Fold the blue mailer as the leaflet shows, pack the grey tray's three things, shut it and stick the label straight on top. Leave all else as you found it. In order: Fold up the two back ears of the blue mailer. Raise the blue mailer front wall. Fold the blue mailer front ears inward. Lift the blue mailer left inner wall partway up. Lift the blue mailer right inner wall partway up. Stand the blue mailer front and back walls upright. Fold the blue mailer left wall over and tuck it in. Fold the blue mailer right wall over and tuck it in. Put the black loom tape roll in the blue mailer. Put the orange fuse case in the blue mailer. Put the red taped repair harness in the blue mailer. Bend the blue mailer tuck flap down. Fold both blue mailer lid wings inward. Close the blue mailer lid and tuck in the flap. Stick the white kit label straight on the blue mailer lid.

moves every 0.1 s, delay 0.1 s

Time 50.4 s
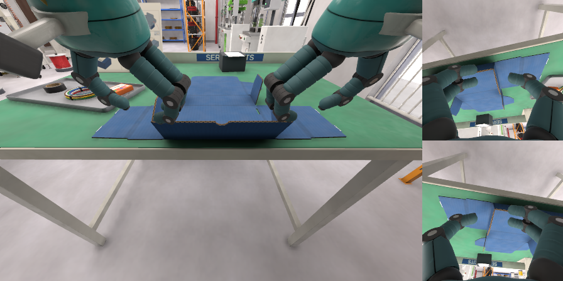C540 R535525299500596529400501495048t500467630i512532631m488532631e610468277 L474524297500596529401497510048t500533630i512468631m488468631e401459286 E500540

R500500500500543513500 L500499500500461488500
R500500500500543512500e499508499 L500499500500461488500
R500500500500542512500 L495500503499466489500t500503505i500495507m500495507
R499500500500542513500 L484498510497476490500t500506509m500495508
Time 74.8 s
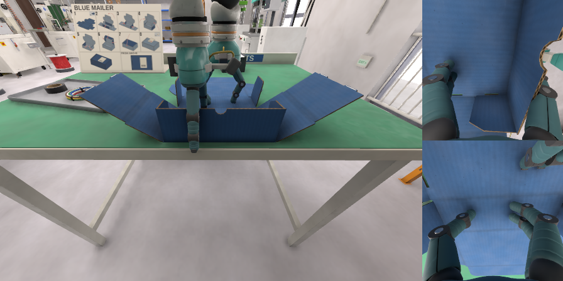C540 R507542354500600500400500500061t500461645i512539647m488539647e552472295 L491542318501600494500494400126t500575645i512425646m488425646e424473294 E500540

R507455503499500500500t500512500i500488500m500488500
R517464503498499500500t500512500i500488500m500488500
R530476505496499500500t500511500i500488500m500487500
R539484506495499500500t500505499i500496499m500495499 Li500502501m500502500
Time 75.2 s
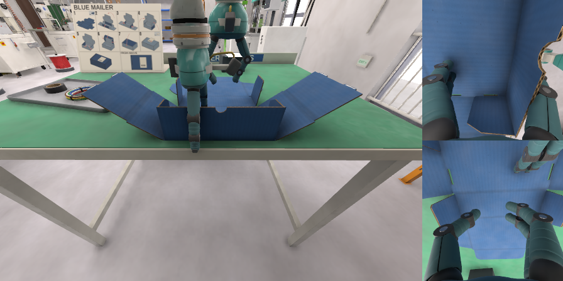C540 R513525355500600499400500499038t500473646i512528647m488528647e558464296 L491543318500600495500495400126t500574646i512425646m488425646e424473293 E500540

R542488506495498499500t500503500i500497500m500497500
R539493506495498499500t500502499i500497499m500497499 Lt500501500m500502501
R535501505496498500500t500507498i500494498m500494498
R525505504497499500500t500501500i500499500m500499500 Li500503501
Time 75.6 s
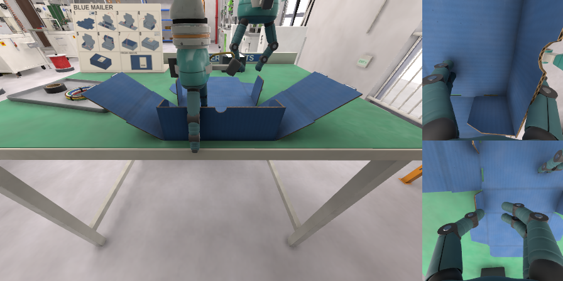C540 R530520357500600491400500496027t500478645i512522646m488522646e565463295 L491543318500600495500495400126t500575645i512425646m488425646e424473293 E500540

R511504502t500504499i500497499m500497499 Lm500503501
R501501501t500498501i500500501m500501501
Rt500502500i500498500m500498500
Rt500498501i500500501m500501501 Lt500498501i500503502m500503502
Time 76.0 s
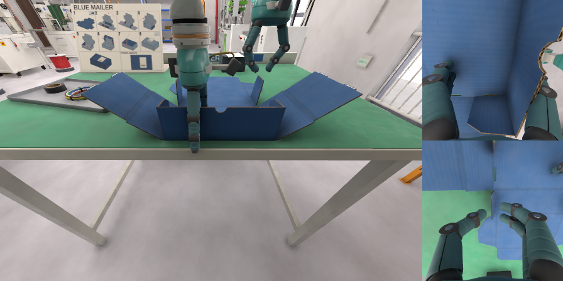C540 R535521357500599490400500496022t500480645i512520646m488519646e566463295 L491543318500600495500495400126t500576645i512425646m488425646e424473293 E500540

R500505502t500502500i500499500m500499500
R501512503t500499500i500501500
R501518503t500503499i500498499m500497499 Li500504501m500504501
R501519503t500500501i500499500m500499500 Lm500504501
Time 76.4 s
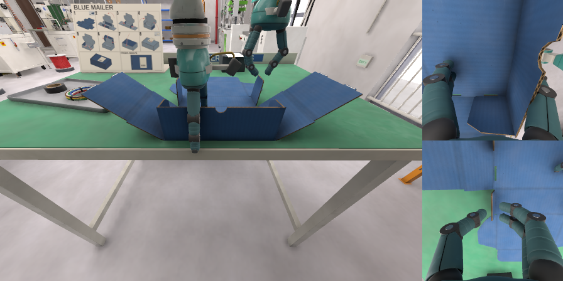C540 R535525358500599490400500496020t500481645i512519646m488518646e564466295 L491543318500600495500495400126t500575646i512425647m488425647e424473293 E500540

R500519503500501500500t500503500i500497500m500498500
R500519503t500506498i500495499m500496499 Lm500504502
R500515502t500499501i500500501m500500501
Rt500497501 Li500504502
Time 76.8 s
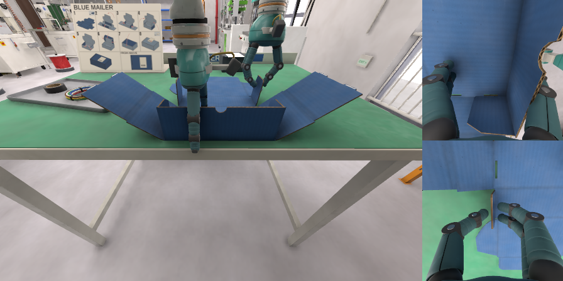C540 R535533358500599489400500497014t500485644i512516646m488516646e561469295 L491543318500600495500495400126t500575646i512425646m488425646e424473293 E500540

Rm500502501 Lm500505502
Rt500503500i500496500m500496500 Lt500498500
Ri500495500m500494500
Rt500505500i500495500
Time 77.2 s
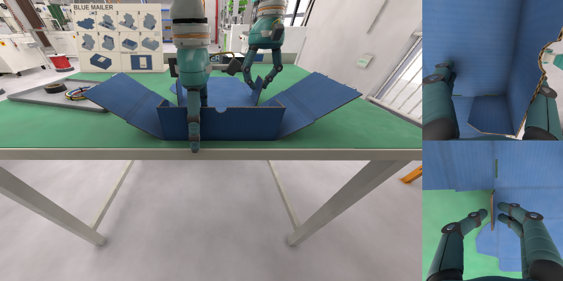C540 R535533358500599490400500497013t500484645i512515647m488514647e561470295 L491543318500600495500495400126t500574645i512426647m488426647e424473293 E500540

Rt500504500i500495500m500494500 Li500504501
Rt500504500i500495500m500494500
Rt500504500i500495500m500494500 Lt500500501
Rt500504501i500494500m500494500
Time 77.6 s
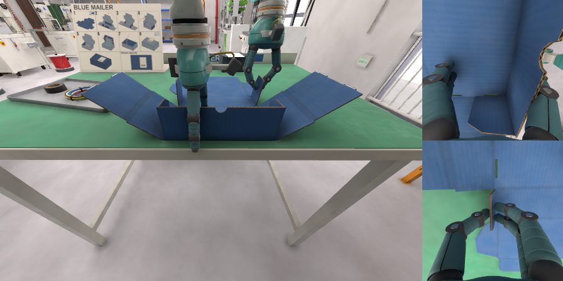C540 R535533358500599490400500497002t500489645i512509647m488508647e561470295 L491543318500600496500496400126t500574645i512426647m488426647e424473293 E500540

Rt500502500m500499499 Lt500500501
Rt500503498i500498498m500497498 Lt500499500
Rt500506496i500496497m500495497
Rt500509496i500495497m500493497 Lm500505502
Rt500508496
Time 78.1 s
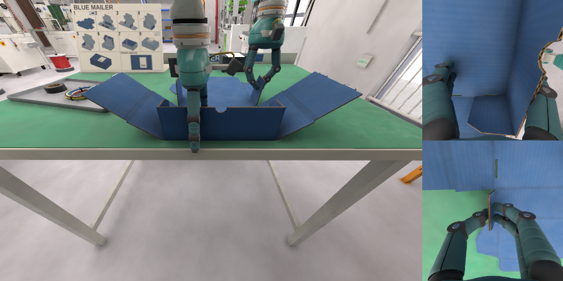C540 R535533358500599490400500497000t500490645i512507646m488507646e561470295 L491543318500600496500496400126t500575645i512426646m488426647e424473293 E500540

R500500499
R499496491498502500500t500507497i500494498e515495500
R497492481496504500500
R498493475 Li500503502
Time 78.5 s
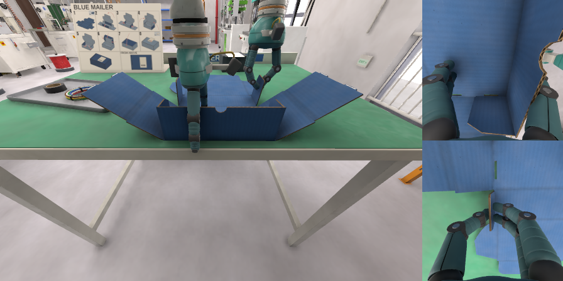C540 R535532356500599488400500499000t500490645i512507646m488506646e567468295 L491542318501600496500496400126t500575645i512427647m488426647e423473293 E500540

R499496474500501500500 Lm500505501
R500499478505500500500 L498507500497499501500t500499501
R499502482511500500500
R499504485515500500500 Li500501500
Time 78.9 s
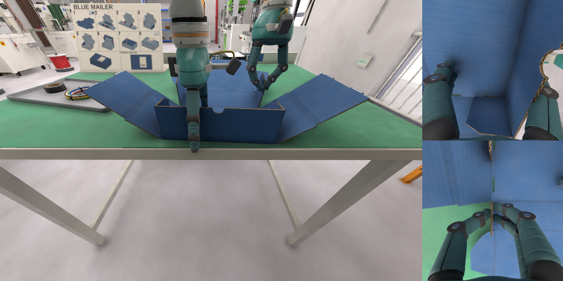C540 R535530346501600493400501501000t500490645i512507647m488506646e583468292 L491542318501600496499496400126t500576645i512427647m488427647e423473293 E500540

R500505486516499501500
R500505488517499501500
R499506489518500500500e524499489 Lm500503502
R499506490518500500500t500505498i500498499m500496498 Lt500497502
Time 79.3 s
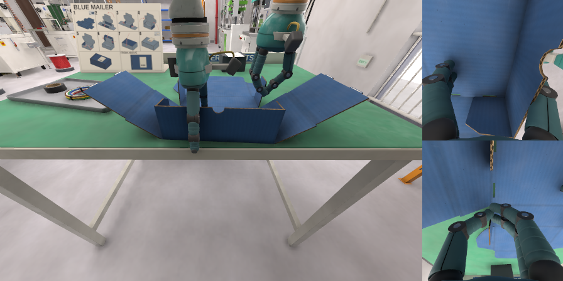C540 R535532341501598519400500500000t500494644i512503645m488503645e596468286 L491542318501600496499496400126t500576645i512426647m488427646e423473293 E500540

R499506491516500501500
R500504496509500501500m500496499
R500503499503500500500i500497499 Lt500498501i500502501
hold
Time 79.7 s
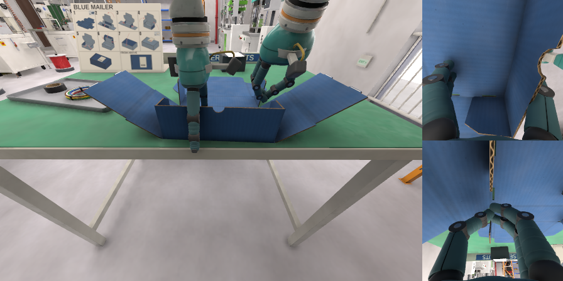C540 R535533338500593538400500501000t500495643i512503645m488503645e601469284 L491542318501600495499495400126t500575646i512426646m488425646e423473294 E500540

Rt500502499i500499499m500498499 Lt500498500
R500501500501500500500t500499501i500501501m500499500 Lm500505502
R500504494507502500500 Lt500498500i500503501
R501508488513504499500m500499500
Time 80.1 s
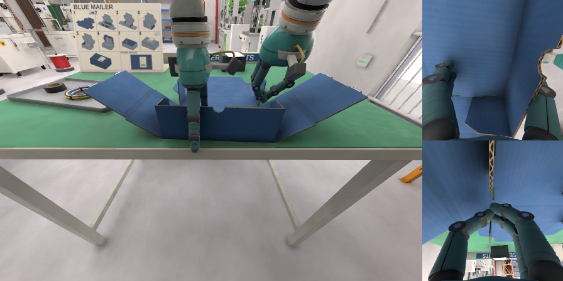C540 R535533337500592540400500501000t500493644i512504646m488503646e602470283 L491542318500600496499496400126t500574646i512426647m488426647e423473293 E500540

R500508488516504499500t500501500i500499500
R498506492518504499500t500505498i500496498m500496498 Lt500501500
R497504496518505499500t500508496i500494497m500494497 Lt500501500
R497502498516504499500t500501500i500499500m500499500
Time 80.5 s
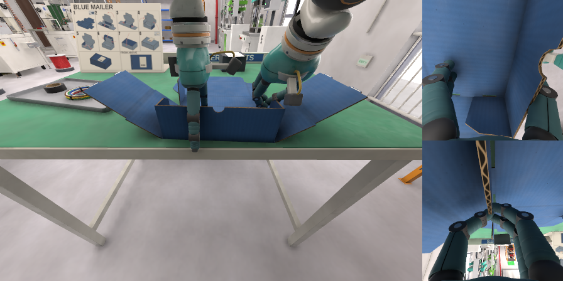C540 R534536333505579562400500508000t500494644i512503645m488502646e602476282 L491542318500600496499496400126t500574646i512426647m488426647e423473293 E500540

R498501500510502499500m500499500
R500501501503501500500 Lm500504501
hold
Rt500502499
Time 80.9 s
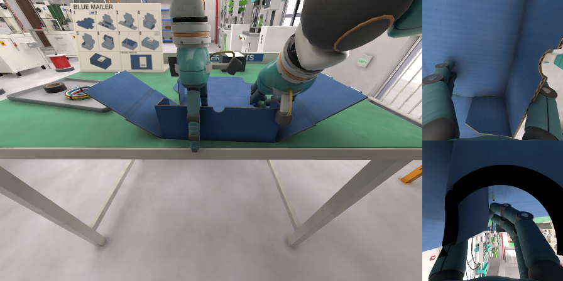C540 R534536333508570571401500511000t500493645i512503646m488503646e601479281 L491542318500600496499496400126t500575645i512426647m488426647e423473293 E500540

R499500501500501500500
R497500501500505500500 Li500502501
R495501502500509500500e484503508
R494501502500511500500
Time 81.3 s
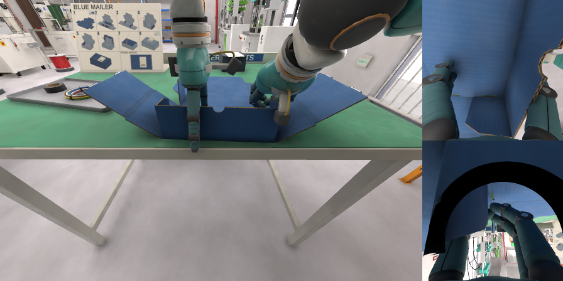C540 R533536333511571570401500516000t500494645i512503646m488503646e598480283 L491542318500600496499496400126t500575645i512426647m488426646e423473293 E500540

R494500502500510500500 Lm500504502
R497501501499506500500
Li500502501
hold
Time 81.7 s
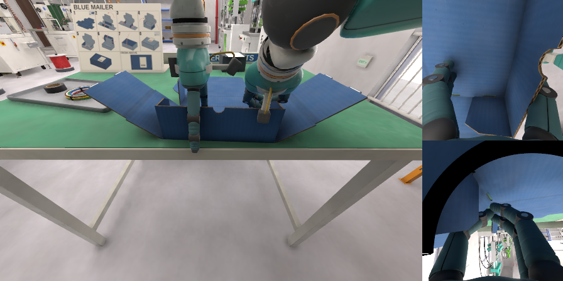C540 R532536333519571568404500528000t500494645i512503646m488503646e593481285 L491542318500600496499496400126t500575645i512426647m488426646e424473293 E500540

Lt500499500
R500499501499500499500
R500489503493501500500
R500479504486500501500
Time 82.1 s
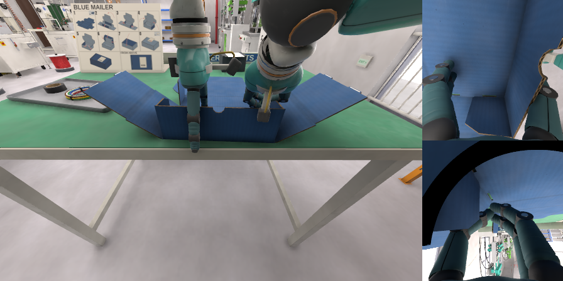C540 R532534333520574564404501528000t500494645i512503646m488503646e593480286 L491542318500600496499496400126t500575645i512426647m488426647e424473293 E500540

R501476507483499501500t500497500i500503500m500503500
R502479510482498501500t500490501i500511501m500511501 L498507499
R503484515483496502500t500486501i500515501m500516501
R504489519484495503500i500513500m500514500 L498508499
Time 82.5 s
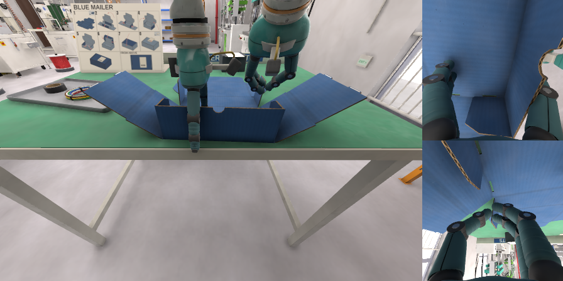C540 R532526336517587546403506525004t500488645i512509647m488509647e593473287 L491543318500600496499496400126t500575645i512426647m488426647e424473293 E500540

R505492521484494504500i500508500
R505493523484494504500
R505493524484494504500t500499500
R505494524484493504500 L498508499
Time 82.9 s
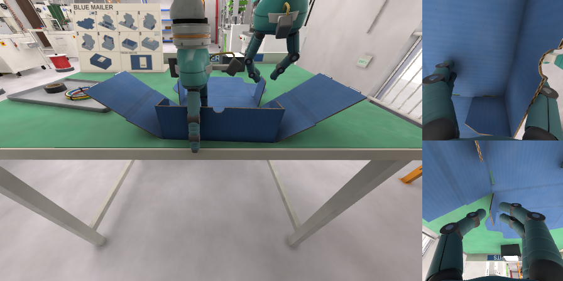C540 R534522346507597522401504514023t500479646i512520647m488520646e590468289 L491543318500600496500496400126t500575645i512426647m488426647e424473293 E500540

R506494524485493503500 Li500502500m500505502
R506495523485494503500 Lt500500501
R504501518485496503500 L498509499
R503507514486497502500
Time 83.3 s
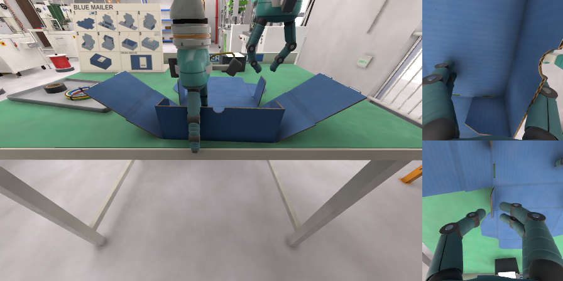C540 R536520354501600498400501504023t500479646i512520647m488520646e577466294 L491543318500600496500496400126t500576646i512426646m488426646e424473293 E500540

R502506509490498501500 Lt500499500
R502503504
hold
Li500503501
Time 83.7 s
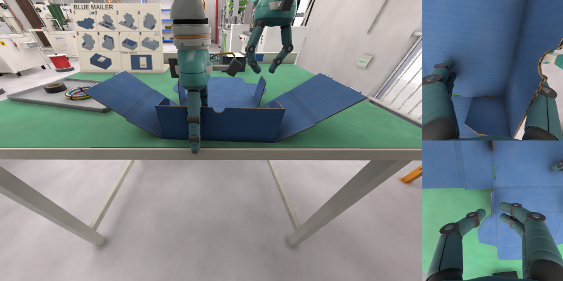C540 R537521356499599489400500502023t500479646i512520647m488520646e568465295 L491543318500600497500497400126t500575645i512426646m488425646e424473293 E500540

hold
Li500503502m500506502
R500501502
hold
R500501502
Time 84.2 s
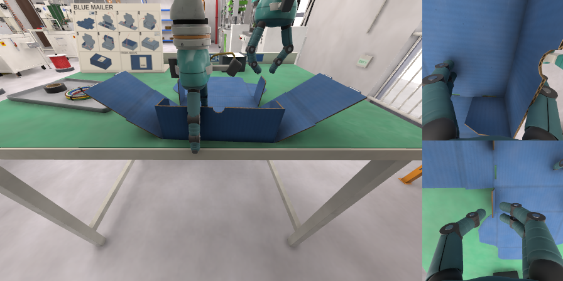C540 R537522356500599490400500502023t500479646i512520647m488520646e568465295 L491543318500600497500497400126t500575645i512426647m488426646e423473293 E500540

hold
hold
R500508501t500502500i500498500m500499500
R500515501t500503499i500498499
R500519501t500507498i500495499m500495499
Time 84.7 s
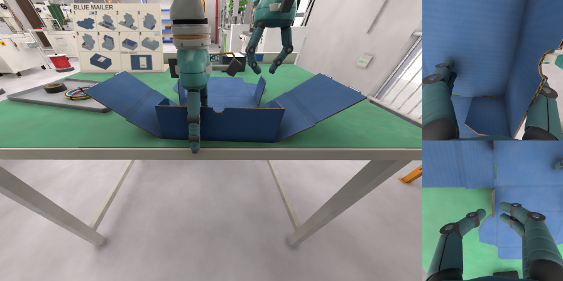C540 R537524356500599490400500502022t500480646i512519647m488520646e568467295 L491543318500600497500497400126t500575645i512426647m488426646e423473293 E500540

R500518502t500501500i500499500m500499500
R500518501t500498501 Lt500499501
R500517501t500497501
R500510501 Lm500506503
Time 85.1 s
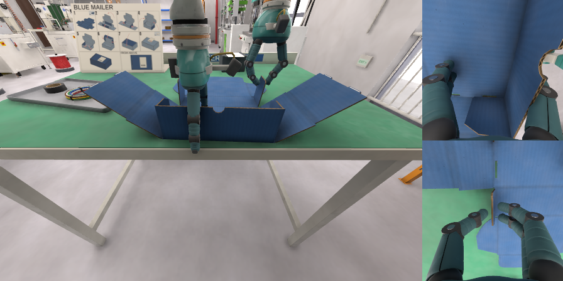C540 R537531356500599490400500502018t500482645i512517646m488518646e567471295 L491543318500600497500497400126t500576645i512426647m488426646e423473293 E500540

R500504501i500501500
hold
Rt500504500i500496500m500497500
Rt500505500m500496500 Lt500498500
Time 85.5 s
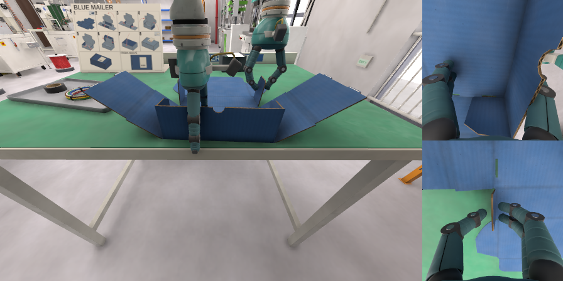C540 R537533357500599490400500502018t500482645i512517646m488518646e567472295 L491543318500600497500497400126t500576646i512426647m488425647e423473293 E500540

Rt500505500i500495500m500496500 Lm500507502
Rt500505500i500495500m500496500
Rt500505500i500495500m500496500
Rt500505500i500495500m500496500
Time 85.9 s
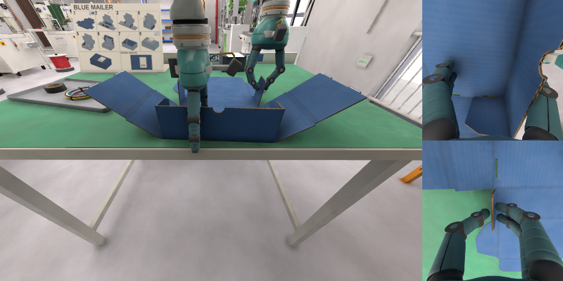C540 R537533357500599490400500502006t500488645i512511647m488513646e567472295 L491543318500600497500497400126t500574646i512426647m488426647e423473293 E500540

Rt500505500i500495500m500496500
Rt500505500i500495500m500496500 Lt500501500
Rt500499500i500500499m500496500
Rt500499499i500500499m500495500
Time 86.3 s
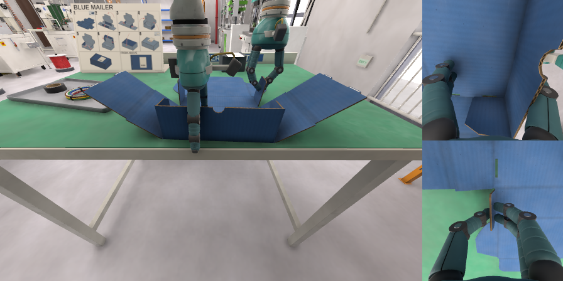C540 R537533357500599490400500502001t500491646i512509647m488509647e567471295 L491543318500600497500497400126t500575645i512426647m488426647e423473293 E500540

Rt500506497i500495498m500498499 Lt500499501
Rt500514495i500490497m500495497 Lt500498501
Rt500519492i500487495m500491495
Rt500518491i500485494m500488495 Li500503501
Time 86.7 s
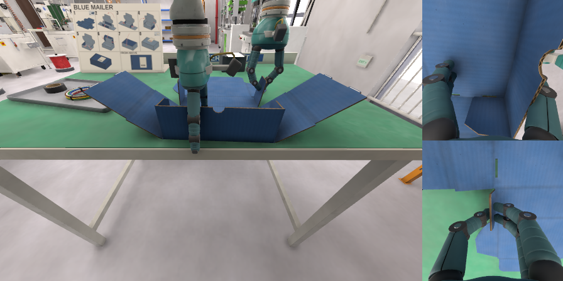C540 R537533357500599490400500502000t500493646i512508647m488508646e567471295 L491543318500600497500497400126t500575646i512426647m488426646e423473293 E500540

Ri500484493m500488494
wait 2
Li500503501
R500501501501500500500 Lm500507503
R500499498506500499500e523498497
R499497495511501499500
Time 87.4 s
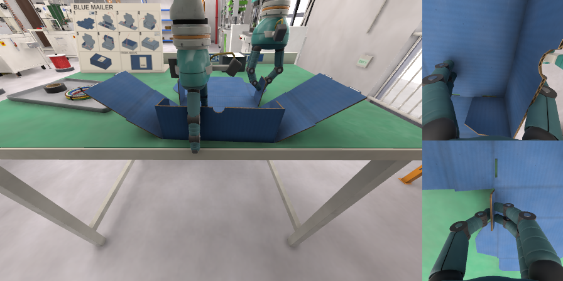C540 R537533356500600494400500502000t500493646i512508647m488508646e571471294 L492543318500600497500497400126t500575646i512426646m488426647e424473293 E500540

R499497492514501500500
R499497491515501500500
R499497491515500500500
R499498490515500500500
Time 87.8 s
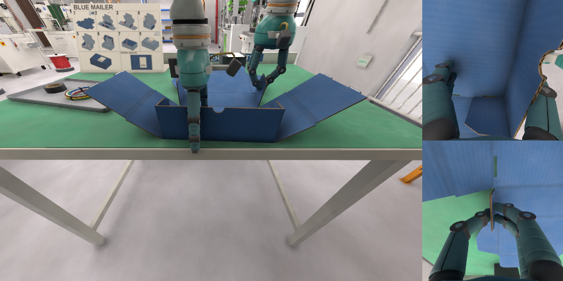C540 R537531353501599516400500504000t500493646i512508647m488508646e587471290 L491543318500600497500497400126t500575646i512426647m488426647e423473293 E500540

R499498490515500500500
R499499489515499499500
R498499489515499499500
R498500490515500500500
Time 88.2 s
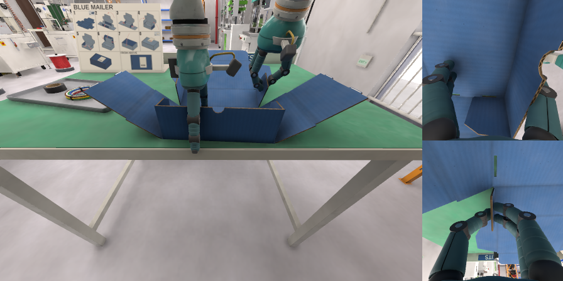C540 R536530349502593536400500504000t500493646i512508647m488508646e595472286 L491543318500600497499497400126t500575646i512426647m488426647e423473293 E500540

R499500493510500500500
hold
hold
R499501492498501500500 Lm500507502
